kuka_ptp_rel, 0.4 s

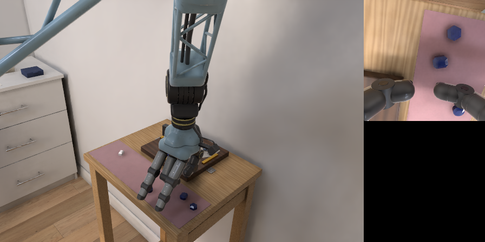R joints 34 51 40 112 -55 38 -137, 669 -27 917, 1 -1 -100, -100 1 -1, 23, tips 0 -24 158, 30 124 157, 0 22 160, -30 124 157. Torso joints 613. Camera 155 -405 1449, 70 53 -48, 61 -79 3

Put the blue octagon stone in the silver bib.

PTP_REL {A1 3.33, A2 0.20, A3 0.44, A4 3.04, A5 -3.77, A6 -1.84, A7 -8.95}
GRIP(22.5)
